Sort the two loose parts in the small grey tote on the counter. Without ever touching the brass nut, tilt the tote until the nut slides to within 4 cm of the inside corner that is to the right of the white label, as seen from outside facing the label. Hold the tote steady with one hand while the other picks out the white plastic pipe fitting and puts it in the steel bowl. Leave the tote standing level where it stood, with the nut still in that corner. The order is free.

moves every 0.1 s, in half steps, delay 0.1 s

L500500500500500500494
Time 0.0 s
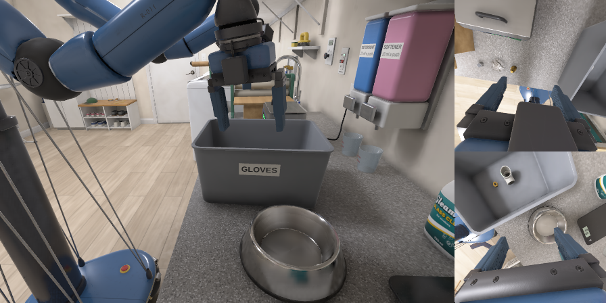C525 R510532344515599506591489460094e428506347 L517530452500600500494500400094e442497456

R503502517504500499500 L494504487499500494500
R511504543511502494495 L488510465497500483484
R516508570518506491500 L480518443495502473500
R522512591525508488496 L473522426492502464473
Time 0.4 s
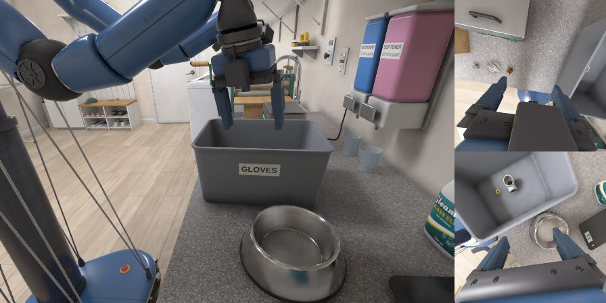C525 R512533350518598512590489458089e428506348 L516532447509600499494499400089e438501455

R525514606529510487500 L467524415491502460500
R527514611533512488497 L466526408491502458489
R527514609532514490500 L467524411494504456500
R526512604532516492500 L469522415493504458496
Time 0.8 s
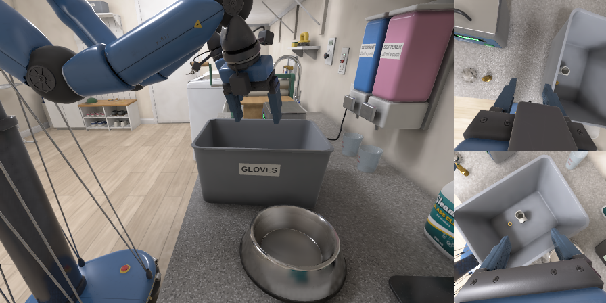C525 R518536374527591531585492448082e426508353 L509537427539592493491496400056e420518449

R522510589530514493500 L474518428494504466500
R516508566523510496500 L481514448496504475500
R509506540513506498500 L489508470499504484500
R505502517506504499497 L494504487
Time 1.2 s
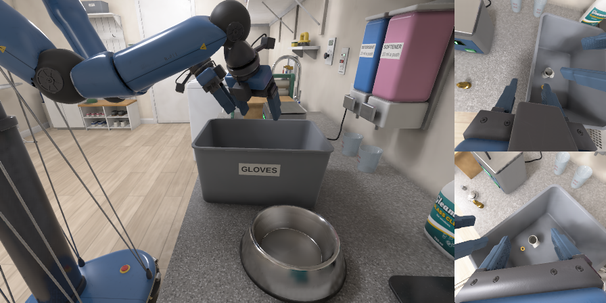C525 R522538391534583544580500440082e425509358 L504541413559580489487495401052e403528447

R501500504502502498497
L500502500500500500500
R500500500500500500497
R500498500
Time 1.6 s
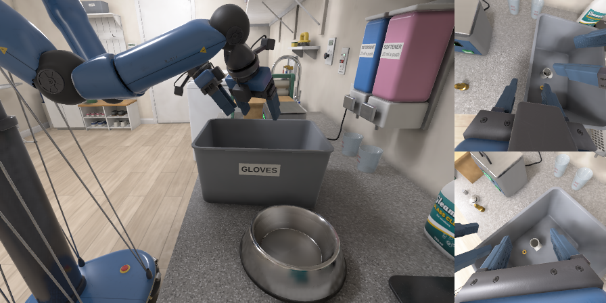C525 R522539392535582545579500439079e424510359 L504542412561579488487496401052e401528447

hold
hold
R500504500 L500502500
R500522500 L500518500
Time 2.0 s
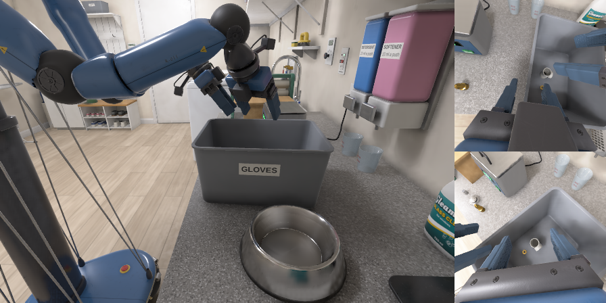C525 R522539392535582545579500439079e425510359 L504542413560579488487496401052e401528447

R498544500 L498536500
R498562500 L498548500
R500572498 L500550498500500500460
R500576498 L500546500500502500460
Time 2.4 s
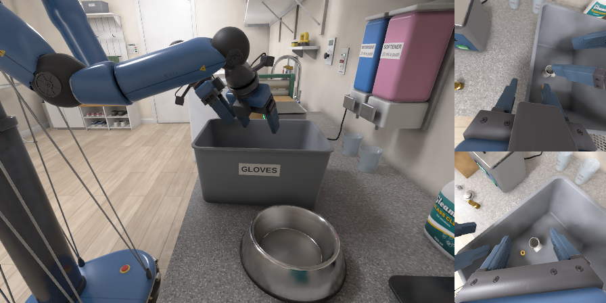C525 R522550392535582545579500439079e423511359 L504550412560579489487496401052e399529448

R498572500 L498538500500502500460
R498560500 L498522500498500500460
R498546500 L500506500500500500470
R500524500 L500500500
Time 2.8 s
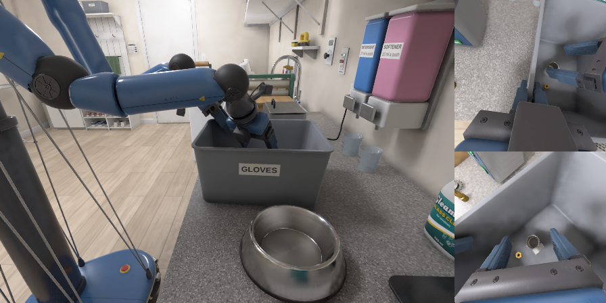C525 R522565392535582545579500439079e422512358 L504557412560579488486495401012e396530449

R500506500
hold
hold
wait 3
R502516498
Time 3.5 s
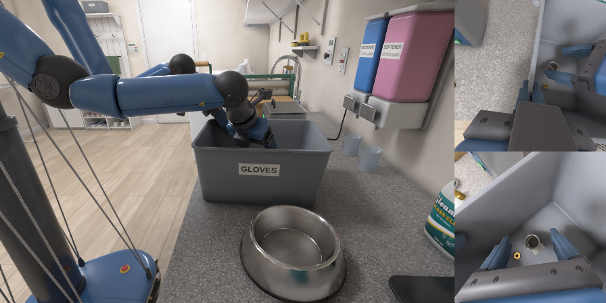C525 R522567392535582545579500439079e422512358 L504557412560579487486495401008e397530449

R507536497
R507548497
R502554498500502500460
R500546498500502500460
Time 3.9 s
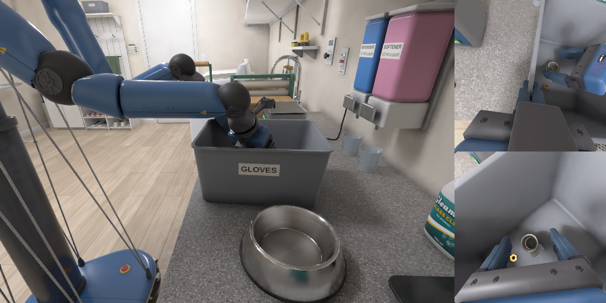C525 R523574392535582545579500439079e425509358 L504557412560579487486495401008e397530449

R498536500500500500460
R500518500
R498506500500500500460
R500498500500500500460
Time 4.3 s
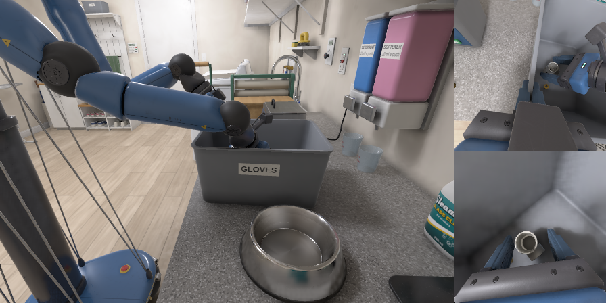C525 R523582392535582545579500438062e428506359 L504557412560579487486495401008e397530449

R500498500500500500460
R500500500500500500490
R500500500500500500490
R500498500500500500490
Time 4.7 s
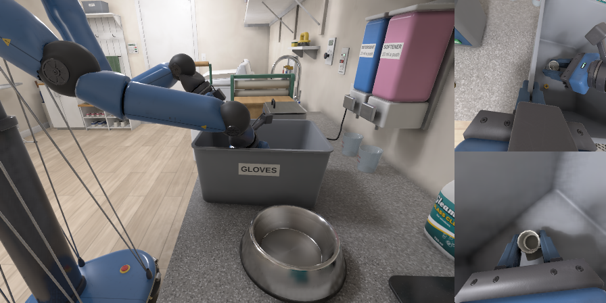C525 R523582392535582545579500438039e428506359 L504557412560579487486495401008e397530449

hold
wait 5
R500472500498498498500
R500440500497494495500
R498416500
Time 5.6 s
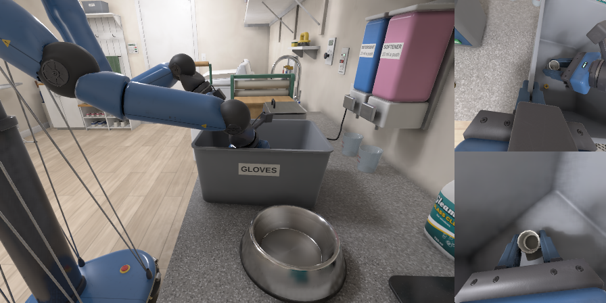C525 R524579392535582545579500439039e426508359 L504557412560579487486495401008e397530449

R498400500500496500500
R498394500500498500500
R500394500
R501394496502504502500
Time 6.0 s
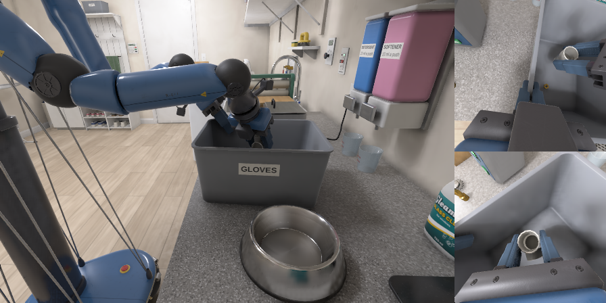C525 R523558392536582545581497441039e423511358 L504557412560579487486495401008e397530449

R501396484502508502500
R502416454500516502500
R504438423496524499500
R505472403496530497500
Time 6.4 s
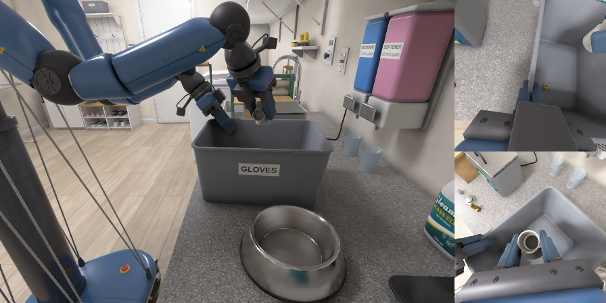C525 R524537387538582543576498435039e424510357 L504557412560579487486495401008e397530449

R505502393496532497500
R506516389497532495500
R506518389495532495500
R504518389495534493500
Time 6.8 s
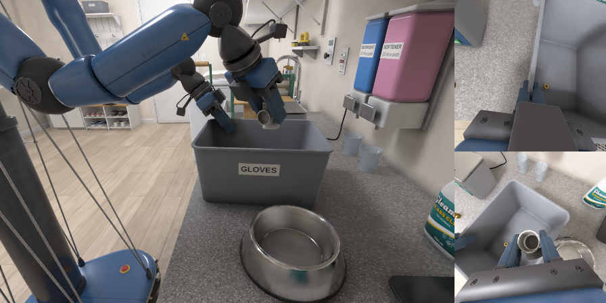C525 R525535364548582530559495419039e421513350 L504557412560579487486495401008e397530449

R504520391497534493500
R503524393497532491500
R504532397497530491500
R504552411497524491500
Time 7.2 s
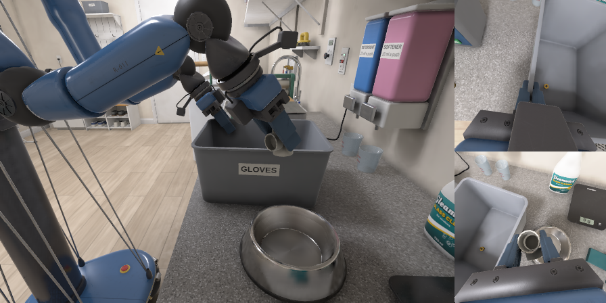C525 R526539339558580515537491407039e417516343 L504557412560579487486495401008e397530449

R503574429497518493500
R500592455499512496500
R500600480498506498500
R499604496500502498500
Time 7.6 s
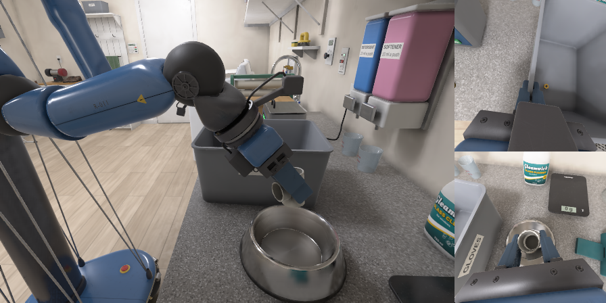C525 R527555323564577505522488403039e413519340 L504557412560579487486495401008e397530449

R500598502
R500576502500500500500
R500550502500502500500
R497526504
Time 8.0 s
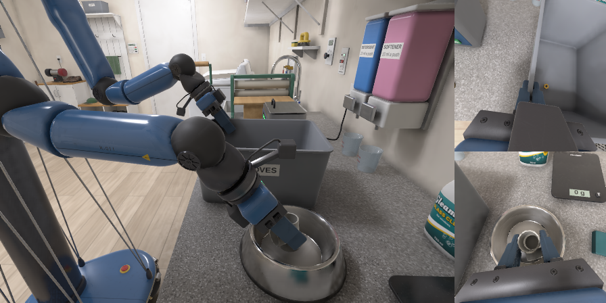C525 R527575322564577505521488403039e413518339 L504557412560579487486495401008e397530449

hold
hold
R500500500
hold
